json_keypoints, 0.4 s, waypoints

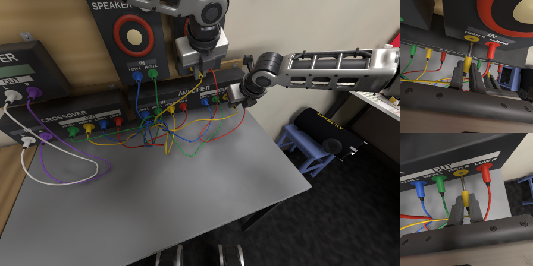R 567 -122 888, 49 17 -85, 33 -94 0, 12. L 549 0 1015, 48 5 -88, 33 -94 12, 12. Base. Head 0 49. Camera 118 0 1243, 66 0 -75, 0 -100 0
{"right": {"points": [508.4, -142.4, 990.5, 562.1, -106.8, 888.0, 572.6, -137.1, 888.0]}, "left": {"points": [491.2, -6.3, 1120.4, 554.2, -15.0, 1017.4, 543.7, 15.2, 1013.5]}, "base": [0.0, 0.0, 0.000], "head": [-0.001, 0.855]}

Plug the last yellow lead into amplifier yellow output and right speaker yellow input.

{"right": {"points": [527.5, -135.7, 991.6, 583.3, -105.8, 889.1, 589.8, -124.7, 889.1]}, "left": {"points": [505.6, -0.6, 1120.8, 567.1, -3.6, 1017.3, 560.6, 15.2, 1014.9]}, "base": [0.0, 0.1, 0.000]}
